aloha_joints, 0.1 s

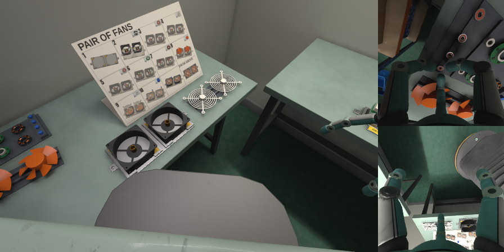R joints 111 80 -92 137 -117 124 91, 297 -354 196, 0 0 -100, -24 97 0, 142, tips 0 -82 147, 71 41 147, -71 41 147. L joints 84 102 -103 85 -111 85 -21, 236 686 17, 0 -1 -100, 94 35 0, 21, tips 0 19 132, 16 -10 133, -16 -9 133. Torso joints 319. Base. Camera 95 7 543, 57 5 -82, 8 -100 0
[1.470, 1.784, -1.798, 1.492, -1.944, 1.483, -0.373, 0.15, 0.000, 0.019, 0.132, 0.016, -0.010, 0.133, -0.016, -0.009, 0.133, 1.937, 1.399, -1.601, 2.391, -2.048, 2.173, 1.588, 1.00, 0.000, -0.082, 0.147, 0.071, 0.041, 0.147, -0.071, 0.041, 0.147, 0.319, 0.000, 0.000, 0.000]

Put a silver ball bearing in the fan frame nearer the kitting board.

[1.468, 1.780, -1.817, 1.488, -1.930, 1.456, -0.364, 0.15, 0.000, 0.019, 0.132, 0.016, -0.010, 0.133, -0.016, -0.009, 0.133, 1.937, 1.399, -1.601, 2.391, -2.048, 2.173, 1.588, 1.00, 0.000, -0.082, 0.147, 0.071, 0.041, 0.147, -0.071, 0.041, 0.147, 0.319, 0.000, 0.000, 0.000]
